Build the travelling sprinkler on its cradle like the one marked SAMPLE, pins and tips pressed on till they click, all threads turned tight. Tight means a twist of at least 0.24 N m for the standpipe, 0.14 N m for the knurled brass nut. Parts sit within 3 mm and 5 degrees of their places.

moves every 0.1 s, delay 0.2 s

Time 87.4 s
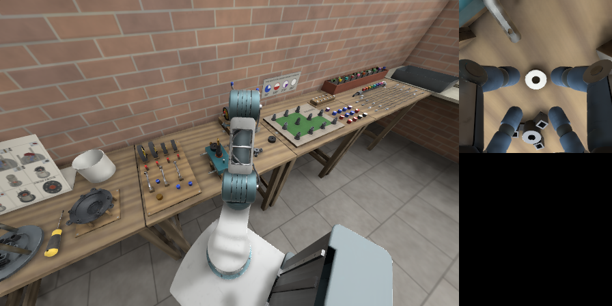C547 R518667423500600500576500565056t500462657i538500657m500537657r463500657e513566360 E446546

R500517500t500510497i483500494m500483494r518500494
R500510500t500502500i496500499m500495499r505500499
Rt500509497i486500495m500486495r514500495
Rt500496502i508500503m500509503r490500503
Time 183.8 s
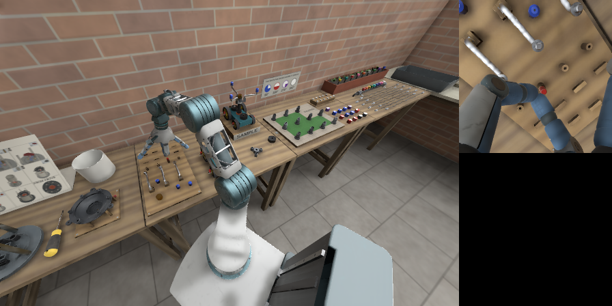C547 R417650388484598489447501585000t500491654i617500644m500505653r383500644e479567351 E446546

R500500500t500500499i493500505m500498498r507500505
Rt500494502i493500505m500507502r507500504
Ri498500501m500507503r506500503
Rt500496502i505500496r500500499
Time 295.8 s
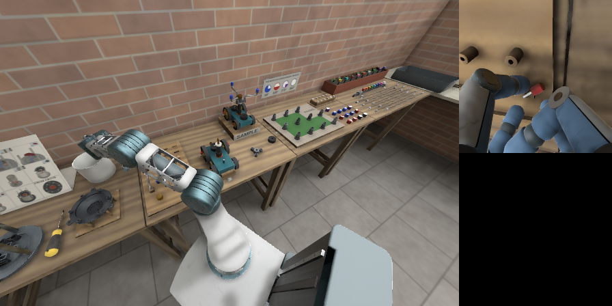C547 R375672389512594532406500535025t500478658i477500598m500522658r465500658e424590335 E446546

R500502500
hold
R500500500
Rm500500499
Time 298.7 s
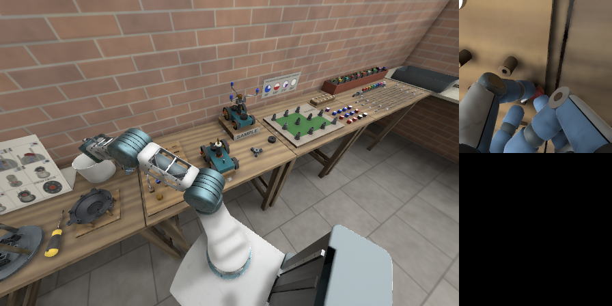C547 R374674386507594533402500521005t500486656i477500598m500510657r465500658e427587334 E446546

R500499499500490500500
R501500500500494500500
hold
hold
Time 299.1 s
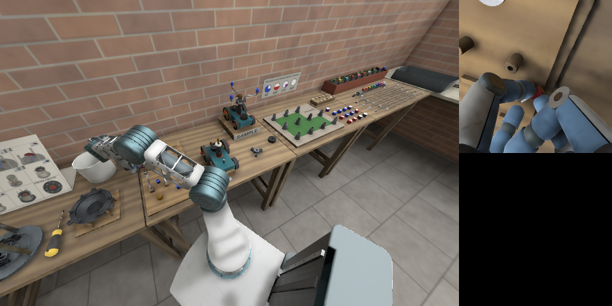C547 R374674385501594534400500502005t500486656i477500598m500510657r465500658e432585335 E446546

hold
R500498500
R500495500
R500492500
R500491500
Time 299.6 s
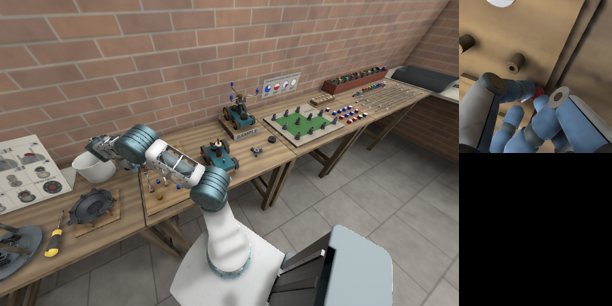C547 R374674385500594534400500500005t500486656i477500598m500510657r465500658e432584335 E446546

R500491500
R501491500499499500500
R504492499498499500500
R508493499497500500500
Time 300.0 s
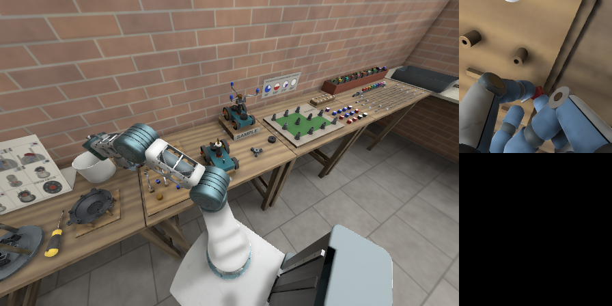C547 R374670385500594535400500500005t500486656i477500598m500510657r465500658e433583334 E446546

R510496498496499500500
R510498497495499500500
R511499498494499500500
R511500498494499500500
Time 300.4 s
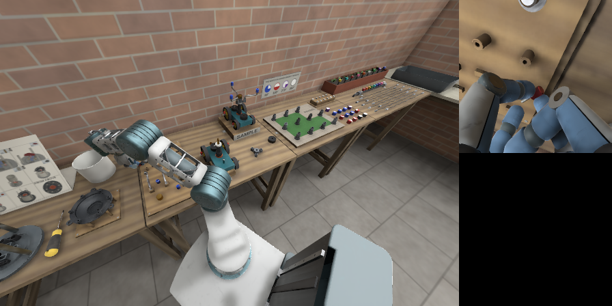C547 R377667384500595531400500499005t500486656i477500598m500510657r465500658e436580335 E446546

R512500498494499500500
R512500497494499499500
R510501498495499500500
R508502499496499500500
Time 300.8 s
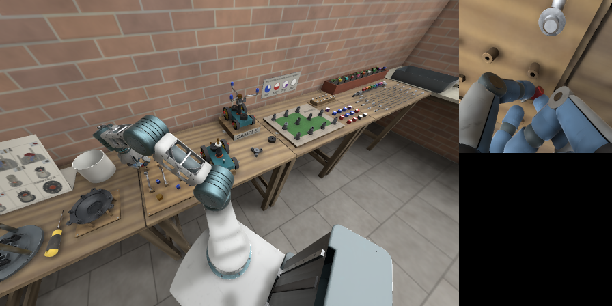C547 R382667383499597523400500497005t500486656i477500598m500510657r465500658e441578338 E446546

R506503499
R502504500
R500503500499500500500
hold
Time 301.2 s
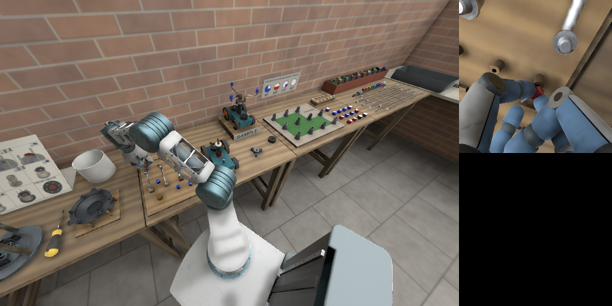C547 R385668382500598517400500496005t500486656i477500598m500510657r465500658e444577340 E446546

R500500500
hold
hold
hold
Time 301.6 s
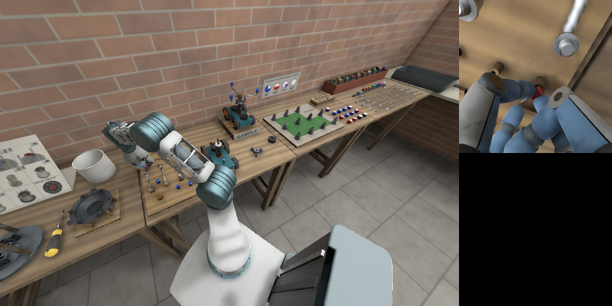C547 R385669382500599516400500496005t500486656i477500598m500510657r465500658e444577340 E446546

hold
R500501500
R500502500
hold
R500502499
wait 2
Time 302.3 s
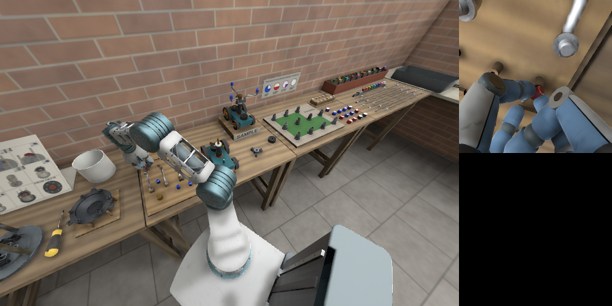C547 R385669382499599517400500496005t500486656i477500598m500510657r465500658e444577341 E446546

Rt500504503m500502501
R500501500t500509502m500503502
Rt500513500m500504502
Rt500511499
Rt500509496m500498499
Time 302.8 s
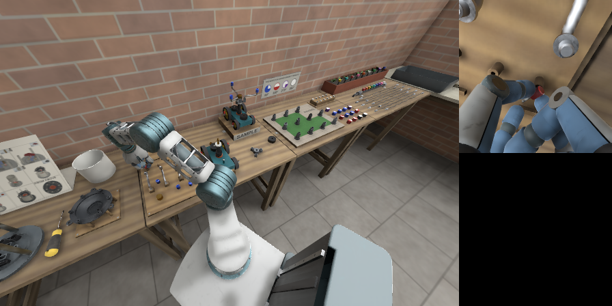C547 R385669382500599517400500496006t500487659i477500598m500513658r465500658e444577341 E446546

R497504499t500505494m500493497
Rt500487501m500499497
Rt500483501m500500497
Rt500479503m500502498
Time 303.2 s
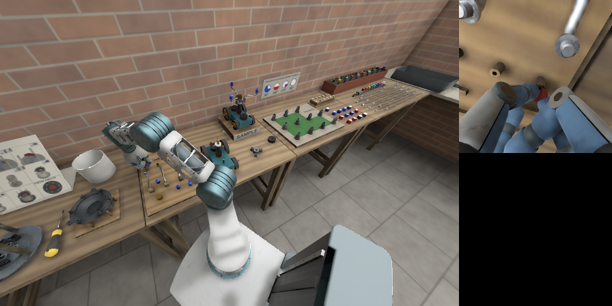C547 R385669382499599517400500496006t500493659i477500598m500518660r465500658e444577340 E446546

R500500501t500487502m500500499
Rt500500499m500499500
Rt500507498
Rt500508497
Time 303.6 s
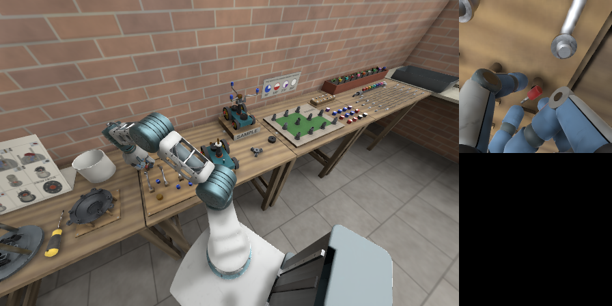C547 R385670382500599516400500496027t500472661i477500598m500518657r465500658e444577340 E446546

hold
Rt500502499
hold
hold
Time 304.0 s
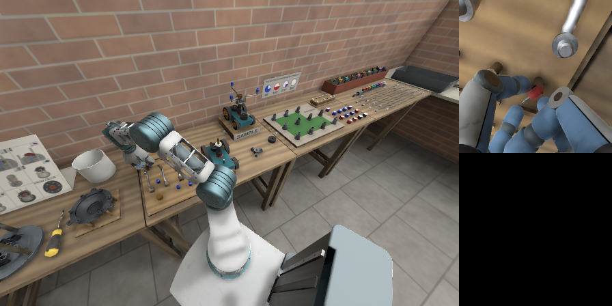C547 R385669382500599516400500496018t500479658i477500598m500516657r465500658e444577341 E446546

hold
hold
hold
R501500499503500500500
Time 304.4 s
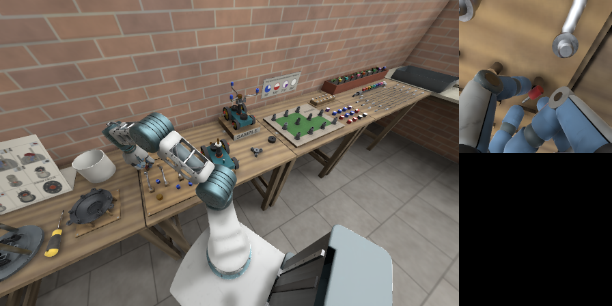C547 R385669382500599516400500496018t500480658i477500598m500516657r465500658e444577341 E446546

R501500499505500500500
R500500498509500500500
R499501497513501500500
R500502495517501500500
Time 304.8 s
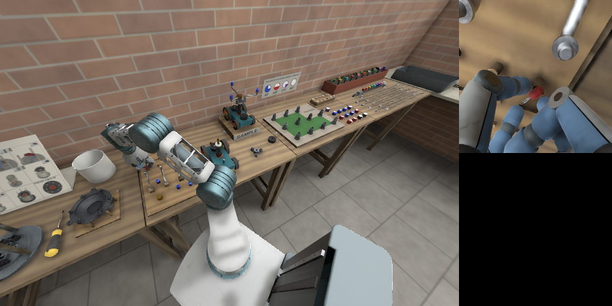C547 R385669382499598520400500496018t500480658i477500598m500516657r465500658e444577339 E446546

R500501495520501501500
R501501496521501501500
R501502496521501500500
R500503496519500500500
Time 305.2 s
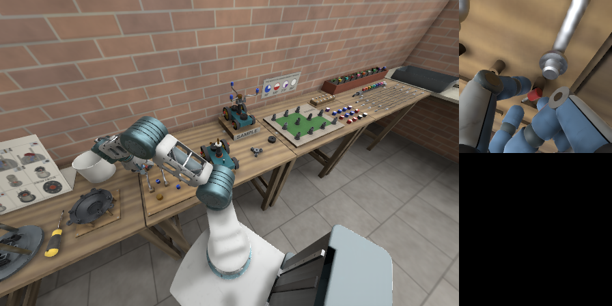C547 R385670381499591542400500497018t500480658i477500598m500516657r465500658e442575331 E446546

R500503497516500500500
R501502499512500500500
R500502499508500500500e494509491
hold
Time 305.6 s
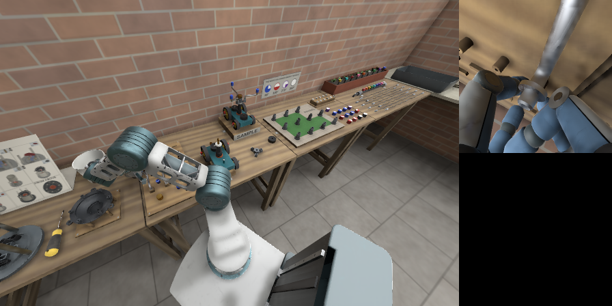C547 R386670381498577564400500498018t500480658i477500598m500516657r465500658e437578322 E446546

hold
hold
hold
hold
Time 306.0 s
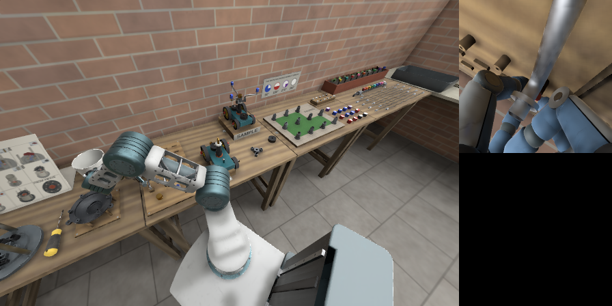C547 R386670380498572569400500498018t500480658i477500598m500516657r465500658e435580320 E446546

hold
hold
R500501500
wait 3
Rt500509499m500495500
hold
Rt500507500
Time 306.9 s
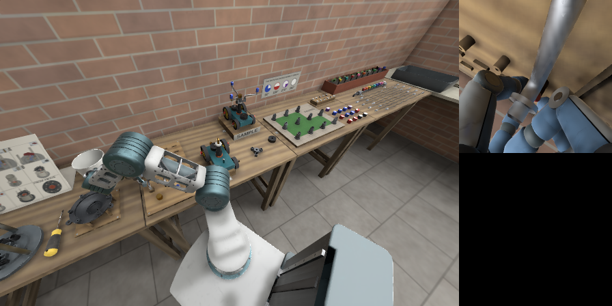C547 R386670380498572569400500498018t500480658i477500598m500516657r465500658e435580320 E446546

Rt500505500m500497500
Rt500507498m500496499
Rt500510497m500494498
Rt500511495m500492497
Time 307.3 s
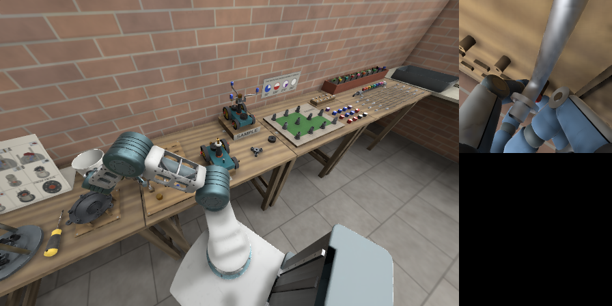C547 R386670380498572569400500498009t500486659i477500598m500514658r465500658e435580320 E446546

Rt500511494m500490496
Rt500511493m500488494
Rt500511492m500486492
Rt500510492m500484491
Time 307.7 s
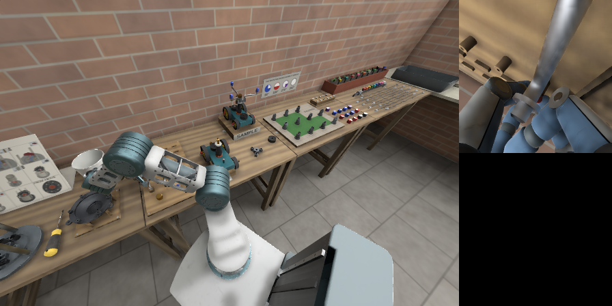C547 R386670381499572569400500498007t500488658i477500598m500514659r465500658e435580320 E446546

hold
R499500499t500509494m500483490
R499494499t500509496m500482490
R500487500t500509497m500481489
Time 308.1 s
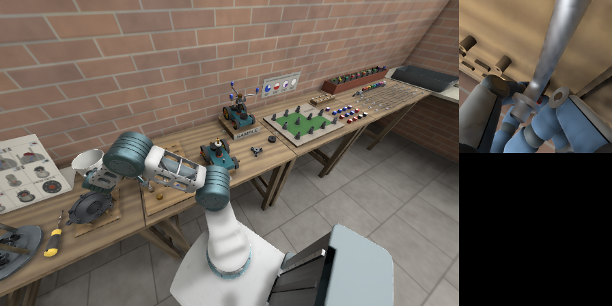C547 R386670381499572569400500498006t500489656i477500598m500513658r465500658e435580320 E446546

R503477502500502502500t500510499m500480489
R506469504500504505500
R513467508499509511500
R519470512499515517500
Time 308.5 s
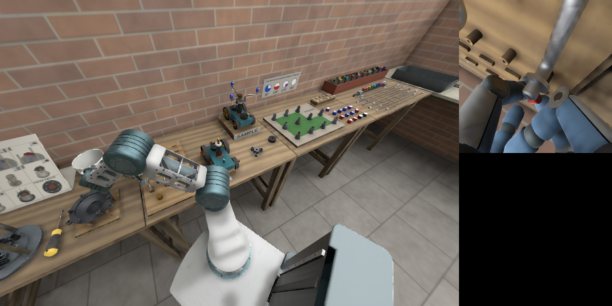C547 R386665381498572569400499499006t500488658i477500598m500512658r465500658e438577320 E446546

R522476514498519522500
R522482513498521525500
R521487512497523527500
R520490511496523527500
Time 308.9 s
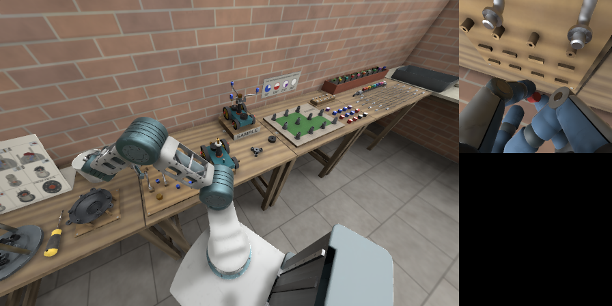C547 R393652385495572569405476518006t500487660i477500598m500512658r465500658e450569322 E446546

R518492509496523528500
R518493509496524528500
R517493509495524528500
R517494509494524528500
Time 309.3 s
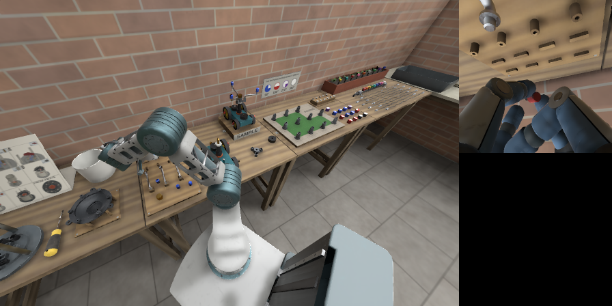C547 R401648390489573568433444548006t500487660i477500598m500512658r465500658e462564325 E446546

R518495508493524528500e528497504
R517496508493524529500
R517497508492524529500
R516498508491524528500
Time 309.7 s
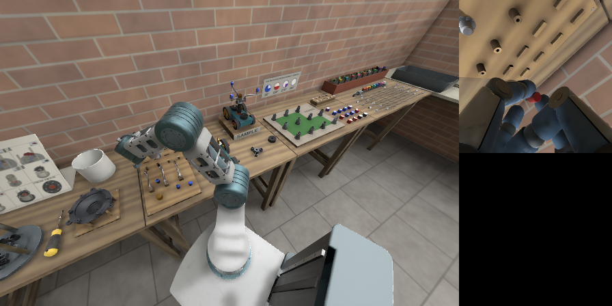C547 R408645393483572567481431570006t500487660i477500598m500512658r465500658e474562327 E446546

R517499508491524528500
R517501508491524528500
R516505508490524528500
R516509508490523527500
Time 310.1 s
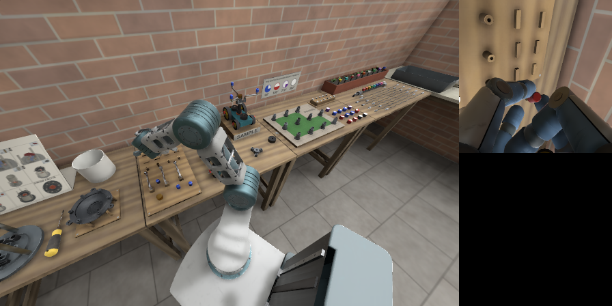C547 R415645397476572565535444575006t500487660i477500598m500512658r465500658e484561328 E446546

R516515507490522526500
R514522506490520525500
R511530505492516519500
R508534504494511513500
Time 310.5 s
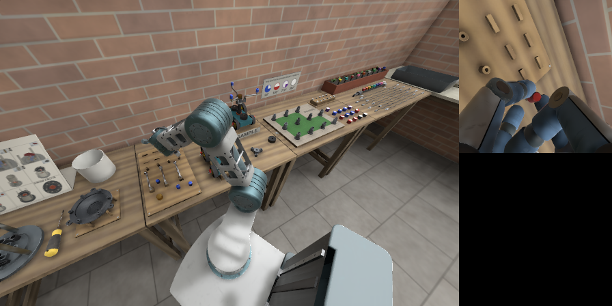C547 R422648400470570564576477561006t500487660i477500598m500512658r465500658e490560329 E446546

R504528502497506507500
R502519501e493509504
R501509500e498505501
R501503500500500500500e502503499
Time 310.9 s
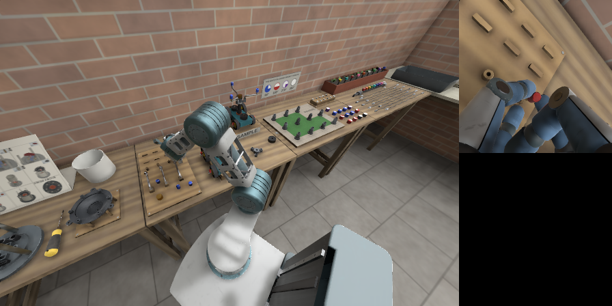C547 R426661402466570564588499547006t500487660i477500598m500512658r465500658e487564332 E446546

Re501499500
hold
hold
R501500500498498504500
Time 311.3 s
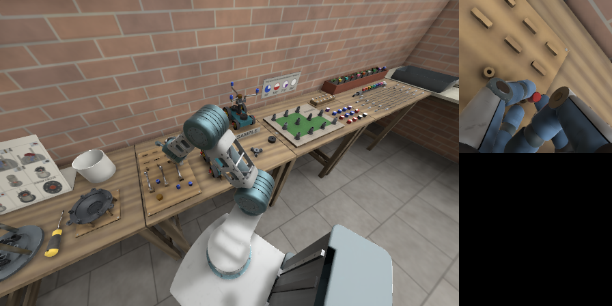C547 R426664402466569564588500547006t500487660i477500598m500512658r465500658e487566333 E446546

R501500501496496507500
R502500502495496508500
R502500502495496508500
R501500501497497506500
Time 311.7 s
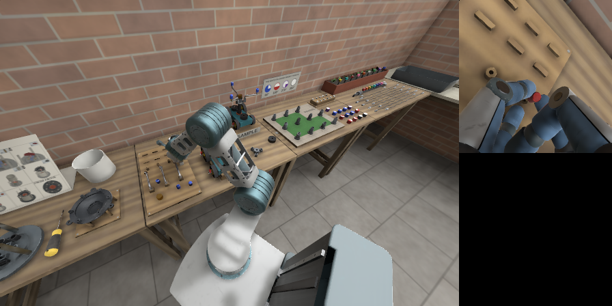C547 R426663402461569561587505549006t500487660i477500598m500512658r465500658e489565334 E446546

hold
hold
hold
R500501500502500501500
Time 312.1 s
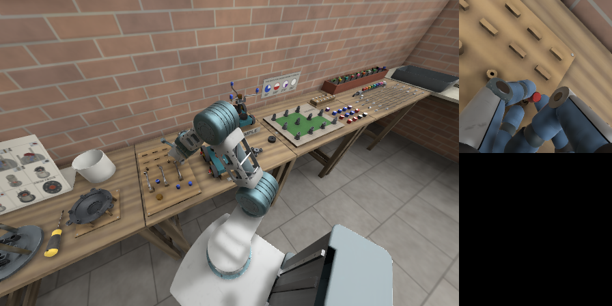C547 R426663402453568556584515552006t500487660i477500598m500512658r465500658e493565336 E446546

R500503500504500503500
R500504500505500504500
R501504500505500504500
hold
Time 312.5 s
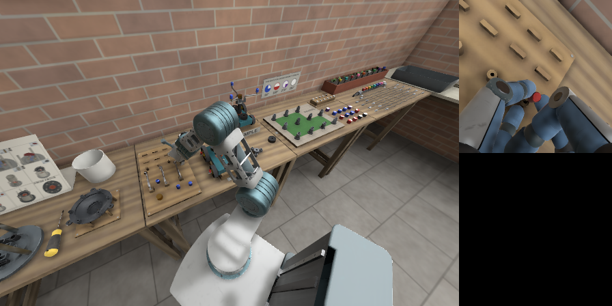C547 R426664402452566558584515553006t500487660i477500598m500512658r465500658e493566336 E446546

hold
hold
hold
hold
hold
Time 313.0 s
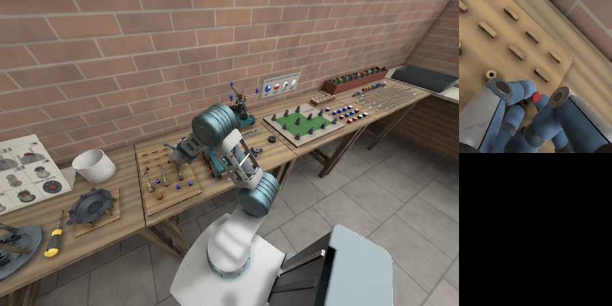C547 R426665402450562561583515553006t500487660i477500598m500512658r465500658e492567336 E446546

R500499500
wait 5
R500501500
hold
R500501500
R500501500
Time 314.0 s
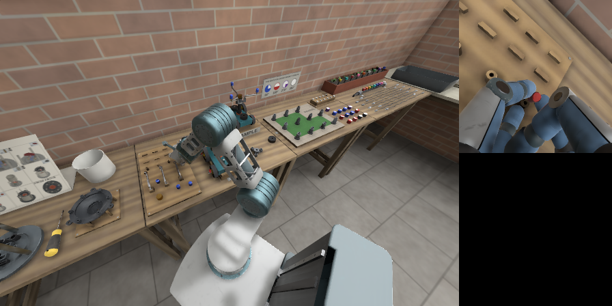C547 R426665402450562561583515553006t500487660i477500598m500512658r465500658e492567336 E446546

R500501500
R500501500
R500502500
hold
R500500500
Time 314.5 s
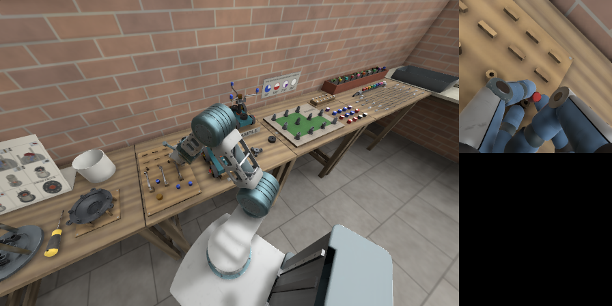C547 R426665403450561561583515553005t500487660i477500598m500512658r465500658e491567336 E446546

hold
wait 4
R499499500
R499498500
hold
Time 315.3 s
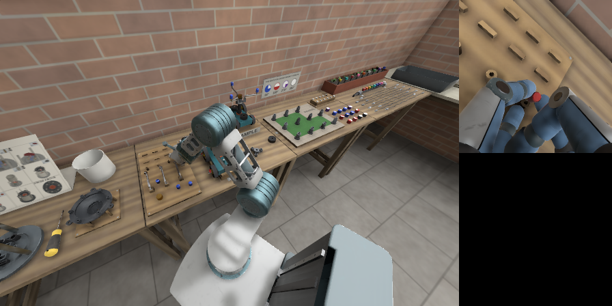C547 R426665402450562561583515553005t500487660i477500598m500512658r465500658e491567336 E446546

R500498500
hold
hold
R501501499500501499500
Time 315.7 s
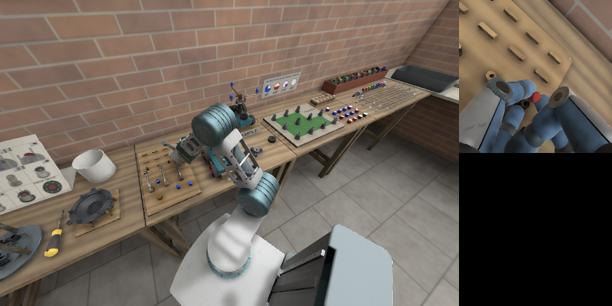C547 R426665402450562561583515553006t500487660i477500598m500512658r465500658e492567336 E446546

R501501499499501498500
R500500499498501498500
R501500500498501498500
hold
